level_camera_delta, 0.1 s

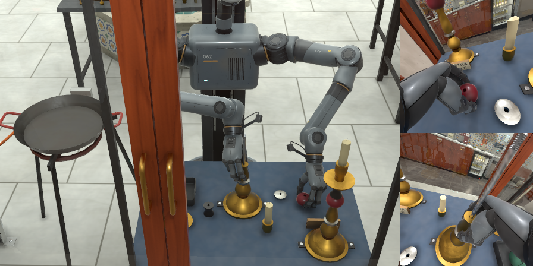R 117 1156 1254, 29 95 -11, -35 0 -94, 29, tips 17 21 124, 25 66 125, 6 67 124, -13 42 57. L 338 1287 1255, -30 95 -10, -33 0 94, 47, tips 17 -12 124, 26 -76 125, 6 -76 125, -13 -41 58. Base. Camera 1314, -2 61 79, 100 3 0

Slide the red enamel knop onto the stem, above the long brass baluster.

R499507499500500500485t501515497i499495499m500493498r500499500 L500500500500500500485t501483498i499508499m500508498r500500500 B500500500
